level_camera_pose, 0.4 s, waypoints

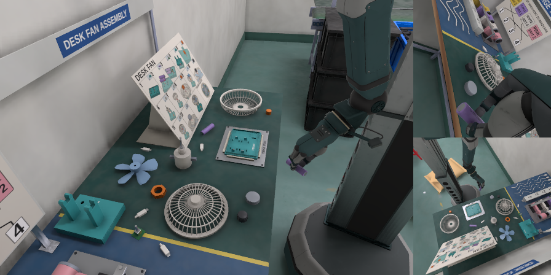R 233 522 511, -19 97 17, -91 -10 -41, 5, tips 15 32 124, 16 60 125, 7 45 62. Base. Camera 608, -2 63 78, 100 4 0
R558631378481597517409490459005t500500500i500500500m500500500 B500500500

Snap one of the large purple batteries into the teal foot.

R558631378481597517409489459000t501509497i502489497 B579490354
